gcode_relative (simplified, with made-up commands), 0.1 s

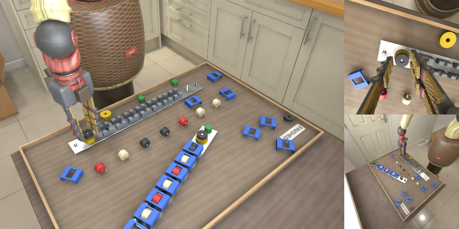R 403 -380 55, 0 0 -100, -7 100 0, 36. Base. Camera 940 -641 599, -48 57 -67, 78 63 -2

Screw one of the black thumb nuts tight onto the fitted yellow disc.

G91 G1 X0.0 Y0.0 Z0.0 A0.1 B0.0 C13.1 S35.8
